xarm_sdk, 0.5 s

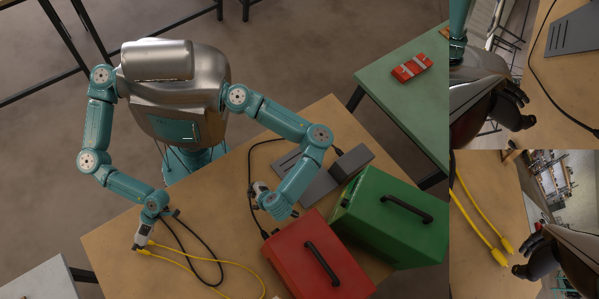R 563 -38 68, 0 -34 -94, 99 -14 6, 28, tips 15 25 124, 21 68 125, 4 68 125. L 374 353 174, 22 -28 -93, 95 27 14, 28, tips 15 -26 124, 21 -69 126, 4 -69 125. Base. Camera 706 327 1334, -40 -9 -91, -19 98 -1
right.set_servo_cartesian([562.8, -38.0, 68.2, 176.6, 19.9, 80.9])
right.set_gripper_position(250)
right.move_thumb(15.1, 25.0, 124.4)
right.move_index(20.9, 68.2, 125.1)
right.move_middle(3.9, 68.1, 125.3)
left.set_servo_cartesian([373.8, 352.5, 174.2, 171.4, 19.1, 103.2])
left.set_gripper_position(246)
left.move_thumb(15.4, -25.7, 124.1)
left.move_index(21.3, -68.6, 125.6)
left.move_middle(4.4, -68.5, 124.8)
base.move(0.0, 0.0, 0.0)

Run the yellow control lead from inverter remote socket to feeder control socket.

right.set_servo_cartesian([564.5, -27.3, 51.8, 173.5, 19.7, 80.5])
right.set_gripper_position(248)
right.move_thumb(14.9, 25.4, 124.0)
right.move_index(21.6, 68.0, 125.4)
right.move_middle(3.9, 68.3, 124.8)
left.set_servo_cartesian([373.9, 353.2, 174.3, 171.3, 19.1, 103.2])
left.set_gripper_position(250)
left.move_thumb(15.6, -25.3, 124.2)
left.move_index(21.2, -68.8, 125.6)
left.move_middle(4.4, -68.7, 124.9)
base.move(-0.1, 0.2, 0.0)
